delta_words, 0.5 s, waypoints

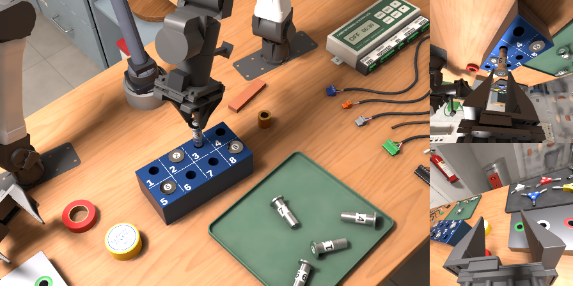R -365 780 426, 80 20 -56, -59 18 -78, 75. L -89 773 653, -26 88 -40, 82 -1 -57, 29. Camera 907, -6 79 61, 100 7 0

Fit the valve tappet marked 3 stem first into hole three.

R right 0 L left 1 down 14 near 1 tipaway 2 tipright 1 close 9
